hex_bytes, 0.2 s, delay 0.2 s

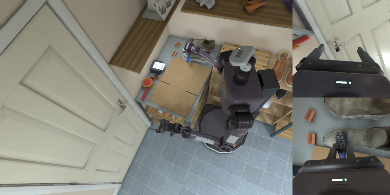R 94 1461 1146, 6 91 41, 95 8 -30, 28. L -267 1396 423, -93 25 28, -37 -50 -78, 110. Base. Camera 2394, -21 88 43, 97 23 0

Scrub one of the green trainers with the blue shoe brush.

7EC6B3885800800800D51800800800800800800000800800800
